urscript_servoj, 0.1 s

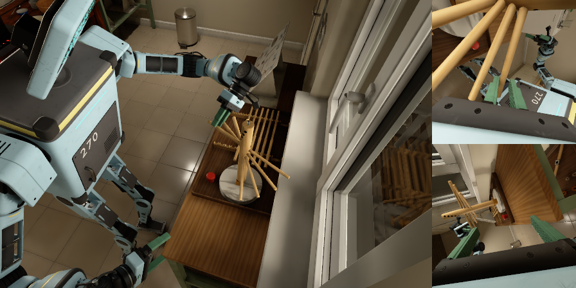R joints 4 41 5 115 -83 60 31, 404 -249 958, 42 83 -37, -17 -33 -93, 110. L joints 75 39 -46 83 116 -103 19, 459 183 1095, -38 -66 -65, -29 -57 76, 21. Torso joints 495. Base. Camera 642 -460 1815, -17 60 -78, 96 27 -1
servoj([0.0764, 0.7142, 0.0790, 2.0138, -1.4483, 1.0441, 0.5449]) # right
rq_move(0) # right
servoj([1.3167, 0.6890, -0.8036, 1.4525, 2.0238, -1.7905, 0.3248]) # left
rq_move(205) # left
set_torso([0.495])
set_base([0.000, 0.000, 0.0000])

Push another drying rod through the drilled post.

servoj([0.0758, 0.7142, 0.0790, 2.0150, -1.4490, 1.0437, 0.5456]) # right
servoj([1.3325, 0.7035, -0.7915, 1.4370, 2.0345, -1.8073, 0.3301]) # left
